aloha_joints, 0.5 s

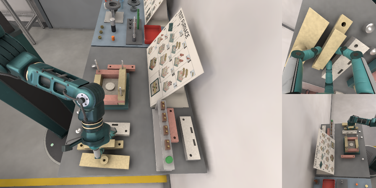R joints -13 -3 89 -38 -71 -105, 388 3 35, 0 0 -100, -59 81 0, 40, tips 0 -31 153, 22 13 153, -24 14 152. Torso joints 811. Base. Camera 564 -36 605, -26 47 -85, 83 56 5
[-0.222, -0.059, 1.545, -0.670, -1.245, -1.839, 0.27, 0.000, -0.031, 0.153, 0.022, 0.013, 0.153, -0.024, 0.014, 0.152, 0.811, 0.000, 0.000, 0.000]

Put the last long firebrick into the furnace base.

[-0.228, -0.075, 1.640, -0.656, -1.307, -1.887, 0.12, 0.000, -0.016, 0.148, 0.008, 0.004, 0.146, -0.011, 0.006, 0.147, 0.811, 0.000, 0.000, 0.000]
